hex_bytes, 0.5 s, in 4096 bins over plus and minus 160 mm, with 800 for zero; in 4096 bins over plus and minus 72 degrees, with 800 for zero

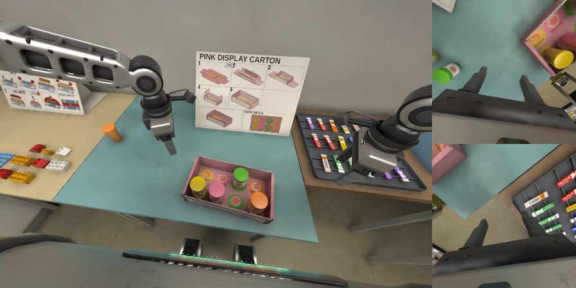R 347 356 190, 0 100 0, 52 0 85, 73. L -141 355 289, 0 100 0, 27 0 -96, 72. Base. Head 6 52. Camera 483, 0 79 61, 100 0 0

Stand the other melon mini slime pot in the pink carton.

80080080080080080055F5E52FD8708017FD78058E800800800800800
